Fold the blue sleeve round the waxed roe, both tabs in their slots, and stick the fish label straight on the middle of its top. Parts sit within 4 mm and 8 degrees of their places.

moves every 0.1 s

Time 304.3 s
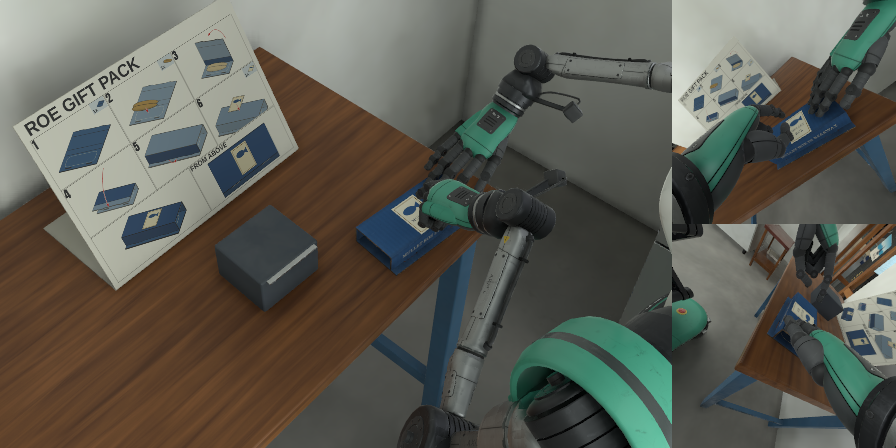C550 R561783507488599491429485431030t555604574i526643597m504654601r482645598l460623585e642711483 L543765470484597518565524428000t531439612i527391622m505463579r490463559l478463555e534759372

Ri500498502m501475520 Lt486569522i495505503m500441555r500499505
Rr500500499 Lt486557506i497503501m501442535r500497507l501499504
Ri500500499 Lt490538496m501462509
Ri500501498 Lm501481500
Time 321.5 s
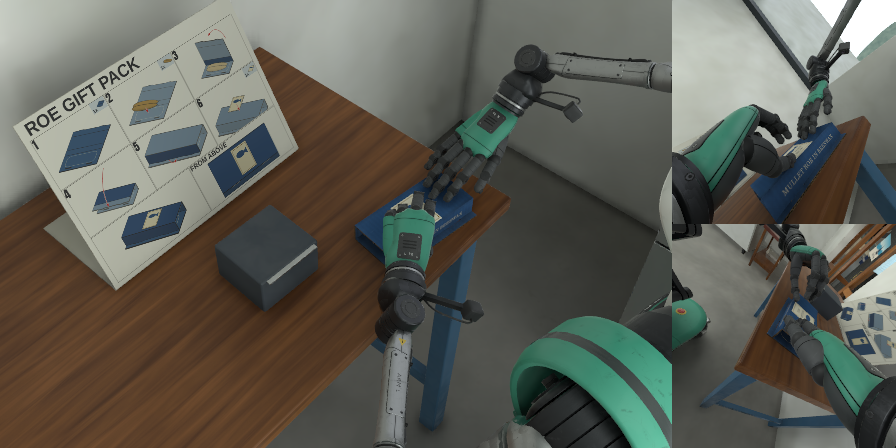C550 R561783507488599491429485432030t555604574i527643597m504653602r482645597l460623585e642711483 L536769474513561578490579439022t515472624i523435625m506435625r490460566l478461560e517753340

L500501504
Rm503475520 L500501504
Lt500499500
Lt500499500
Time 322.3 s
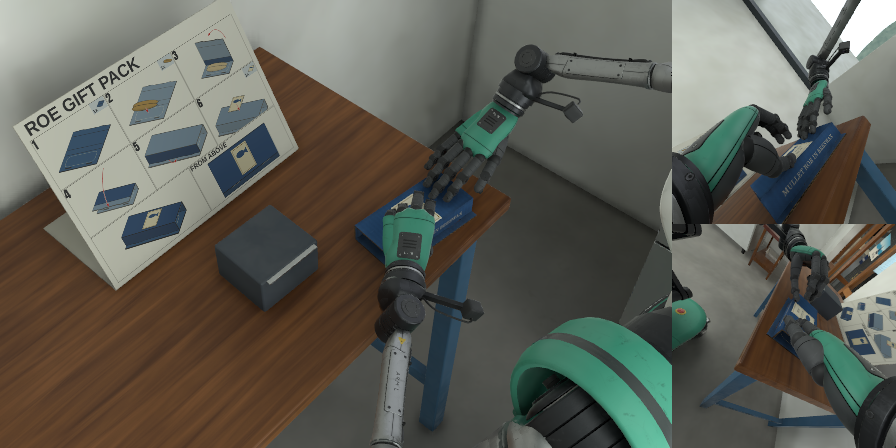C550 R561782507488599491428485432030t555604574i527643597m504653602r482645597l460623585e642711483 L536769474513562578490579439023t515472624i523435625m506435625r490460566l478461560e516752340

L501501506
hold
L501502506t500498500
L501502506
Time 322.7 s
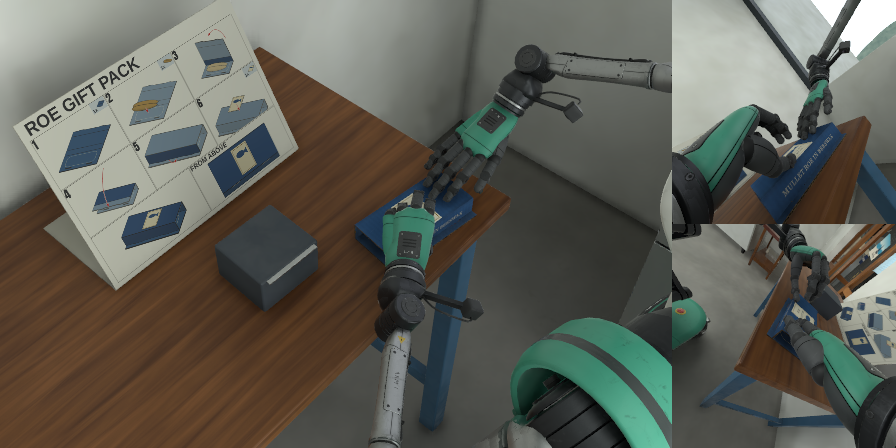C550 R561782507488599491428485432029t555604574i527643597m504653603r482645597l460623585e642711483 L536769475513562578490579439023t515473624i523435625m506435625r490460566l478461560e515752341

Lt500497500
Rm504477519
hold
Rm504478518 L501501506
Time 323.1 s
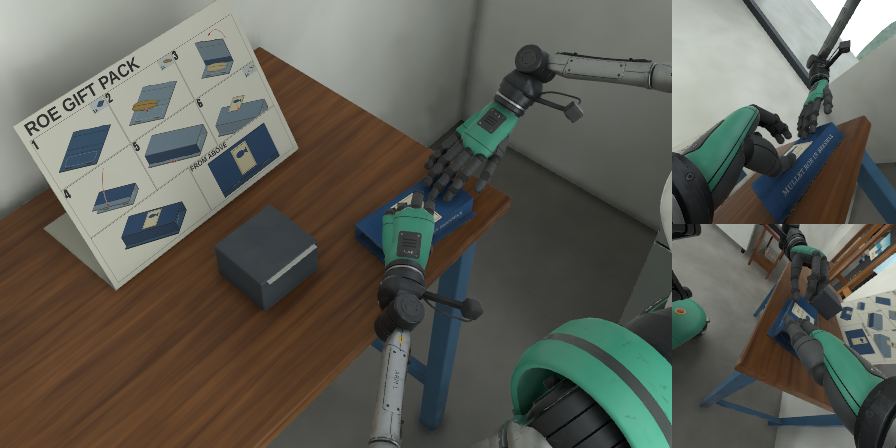C550 R561782507488599491428485432029t555604574i527643597m504653602r482645597l460623585e642711483 L536769475513562578490579439022t515472624i523435625m506435625r490460566l478461560e515752341

L501500506
hold
L501499506t499497500
hold
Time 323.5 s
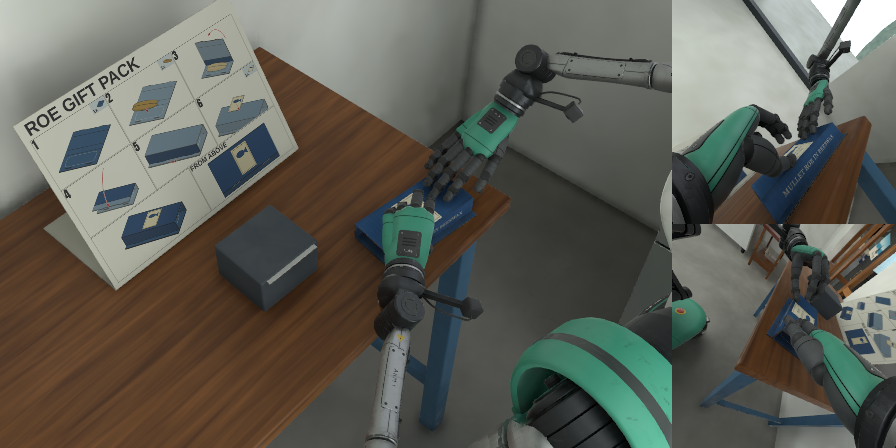C550 R561782507488599491428485432030t555604574i527643597m504653602r482645597l460623585e642711483 L536769475513562577490578439024t515474625i523435625m506435625r490460566l478461560e514751341

L501499506t499496500
L501499505
Lt499494499
Rm505478519 L501499505
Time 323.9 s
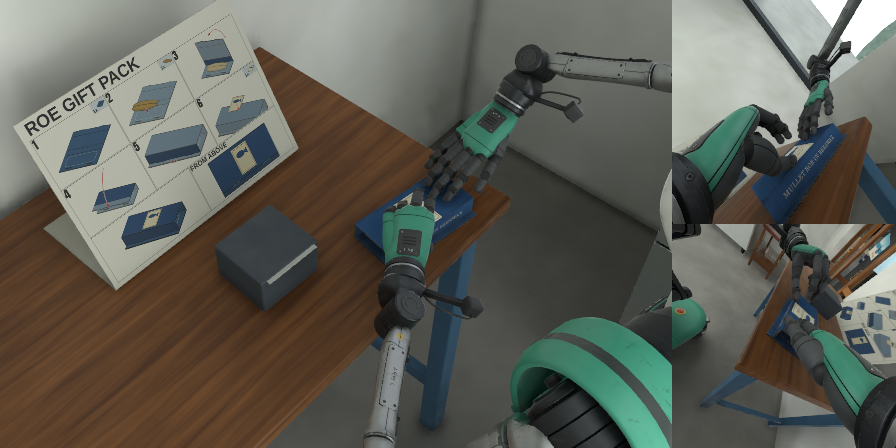C550 R561783507488599491428485432030t555604574i527643597m504653602r482645597l460623585e642711483 L536768475513562577490578439024t515474625i523435625m506435625r490460566l478461560e513750342

Lt499493498
hold
Rm504478519 Lt499492498
Lt500491498
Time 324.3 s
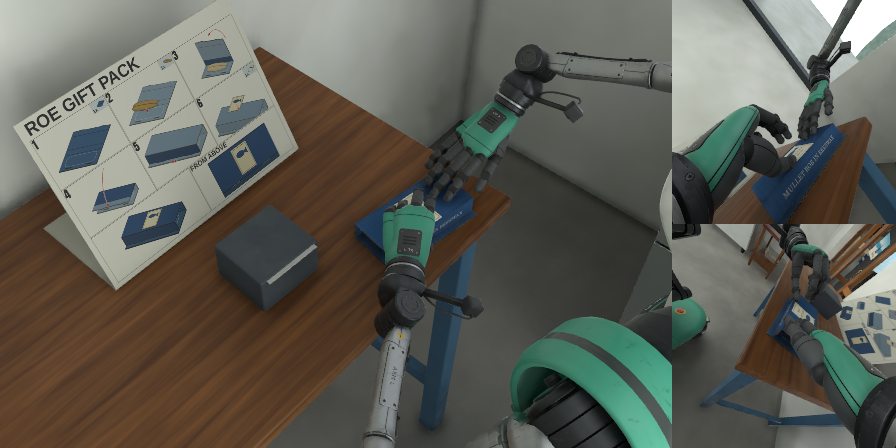C550 R561783507488599491428485432030t555604574i527643597m504654602r482645597l460623585e642711483 L537768475513562577490578439025t515475625i523435625m506435625r490460566l478461560e512750342

hold
Rm504478518 L500498505t500490497
L500497505
L500496505t500489497
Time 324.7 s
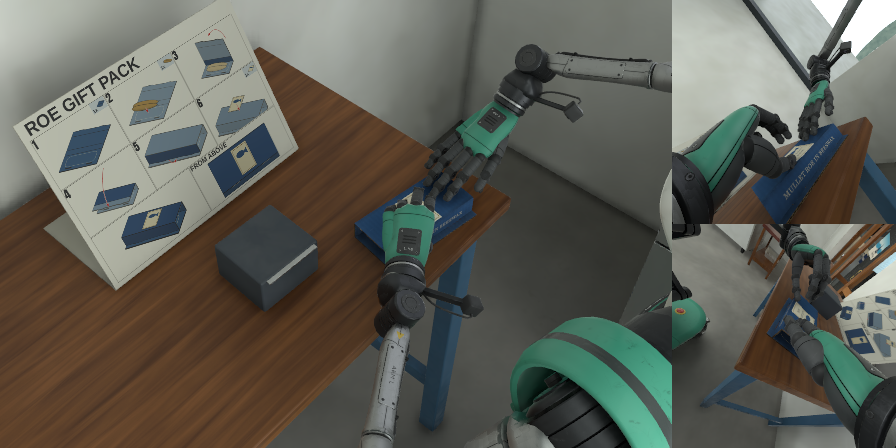C550 R561783507488599491428485432030t555604574i527643597m504653602r482645597l460623585e642711483 L536768475513562577490578439024t515474624i523435625m506435625r490460566l478461560e512749342

hold
L501499503t500502501
Rm504478519 Lt500506502
Lt500507502
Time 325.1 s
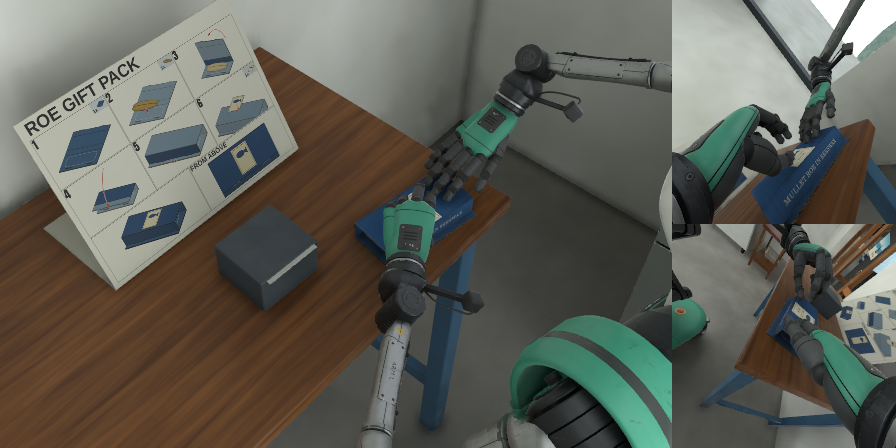C550 R561783508488599491428485432030t555604574i527643597m505654601r482645597l460623585e642711483 L537767477513562578490579439019t515469624i523435625m506435625r490460566l478461560e511749343

hold
hold
Rm504477519
hold
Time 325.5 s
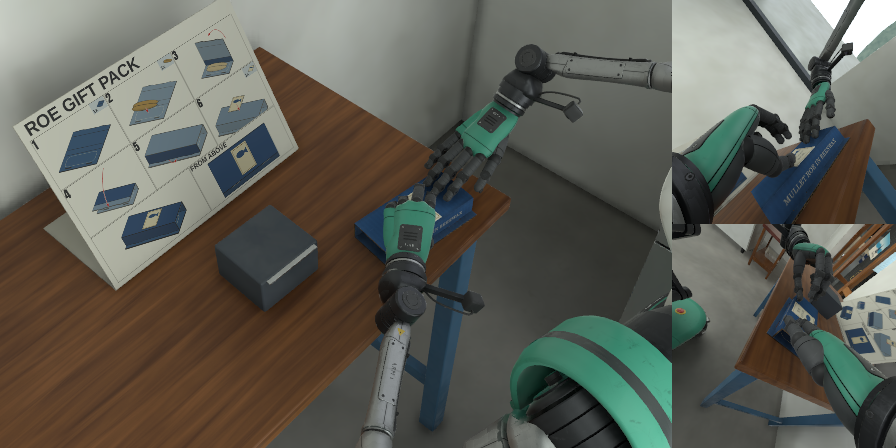C550 R561783508488599491428485432030t555604574i527643597m505654601r482645597l460623585e642711483 L537767476513561578490579439022t515472624i523435625m506435625r490460566l478461560e511749343

Rm503477520
L499500500
hold
hold
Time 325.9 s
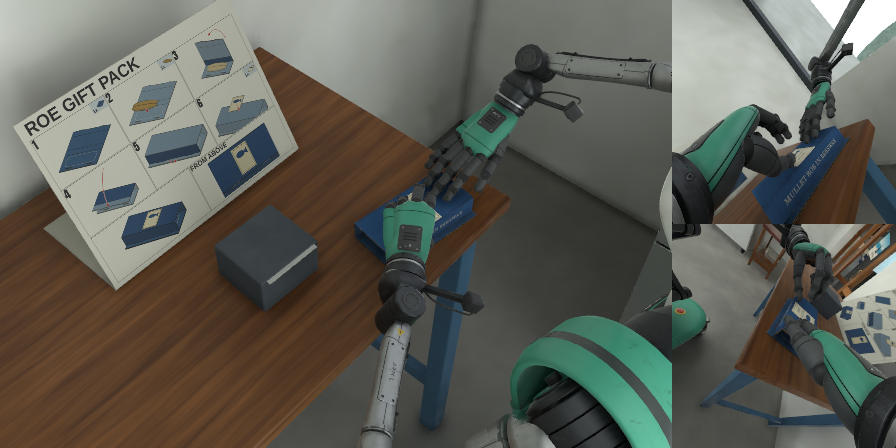C550 R561783508488599491428485432030t555604574i527643597m505654602r482645597l460623585e642711483 L537767476513562578490579439022t515472624i523435625m506435625r490460566l478461560e511749343

hold
L495499499
Rm503477519 L490498497
L484498495
